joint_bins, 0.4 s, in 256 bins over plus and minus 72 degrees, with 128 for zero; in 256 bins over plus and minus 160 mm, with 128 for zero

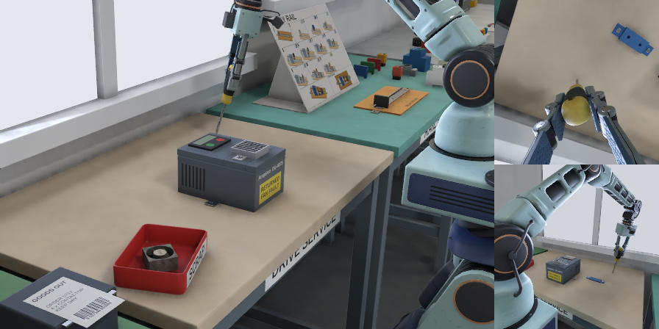R joints 5 45 -19 67 26 66 106, 661 -121 162, 14 15 -98, -72 69 0, 31. Torso joints 381. Base. Camera -253 1296 593, 48 -80 -36, -85 -53 3

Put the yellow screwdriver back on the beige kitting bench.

133 125 129 142 129 119 118 41 128 128 128 128
